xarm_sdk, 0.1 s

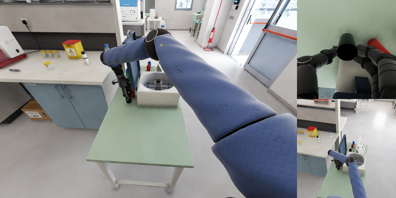R 954 1 112, -5 -21 -98, 98 -20 -1, 42, tips 0 -33 176, 15 34 178, -15 29 178. Base. Head -11 40. Camera 142 -18 738, 75 -15 -65, -19 -98 0
arm.set_servo_cartesian([953.9, 1.2, 111.8, -179.4, 12.3, 78.8])
arm.set_gripper_position(234)
arm.move_thumb(0.0, -33.1, 176.1)
arm.move_index(15.2, 33.6, 178.0)
arm.move_middle(-15.2, 29.1, 177.7)
base.move(0.0, 0.0, 0.0)
head.move(-11.0, 40.0)

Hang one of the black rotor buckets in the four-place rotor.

arm.set_servo_cartesian([953.9, 2.0, 114.4, -179.3, 12.4, 78.8])
arm.set_gripper_position(153)
arm.move_thumb(0.0, -19.9, 172.6)
arm.move_index(15.2, 21.4, 175.3)
arm.move_middle(-15.2, 19.3, 174.8)
head.move(-10.9, 40.0)
